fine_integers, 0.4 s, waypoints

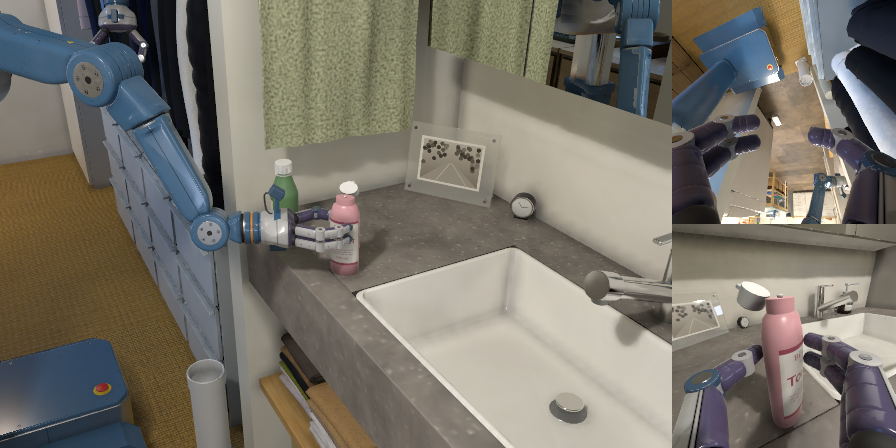R 642 -698 948, 92 -39 -1, -39 -92 0, 43, tips 0 -31 145, 12 29 146, -12 29 146. L 435 118 1088, -14 -35 -93, 93 -37 0, 46, tips 0 32 130, 12 -31 131, -12 -31 131. Camera 134 -1638 1495, 42 79 -45, 88 -47 0
64180,-69849,94785,20120,-4155,19920,4303,0,-3088,14520,1152,2912,14599,-1152,2937,14620,43501,11813,108777,23913,16265,-4683,4636,0,3245,12971,1151,-3099,13063,-1151,-3102,13063

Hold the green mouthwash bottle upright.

64091,-69846,94790,20229,-4034,19935,7120,0,-4488,14520,1152,4346,14617,-1151,4319,14640,43470,11870,108734,23859,16316,-4685,4611,0,3224,12962,1152,-3089,13023,-1151,-3089,13023
